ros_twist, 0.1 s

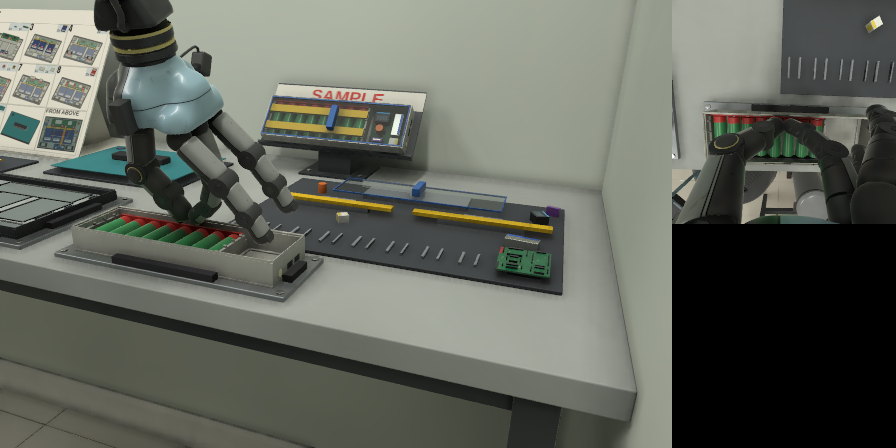R 559 127 56, 19 18 -97, 72 -70 1, 0, tips 0 -12 175, 30 111 168, 0 8 178, -30 110 168. Base. Camera 467 -522 269, 37 86 -34, 92 -39 2

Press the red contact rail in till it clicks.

twist: {linear: {x: -0.016, y: 0.018, z: -0.014}, angular: {x: 0.00, y: 0.00, z: 0.00}}
gripper: {position: 0.000}
thumb: {thumb_x: 0.000, thumb_y: 0.000, thumb_z: 0.000}
index: {index_x: 0.000, index_y: 0.000, index_z: 0.000}
middle: {middle_x: 0.000, middle_y: 0.000, middle_z: 0.000}
ring: {ring_x: 0.000, ring_y: 0.000, ring_z: 0.000}
cmd_vel: {linear: {x: 0.000, y: 0.000}, angular: {z: 0.00}}
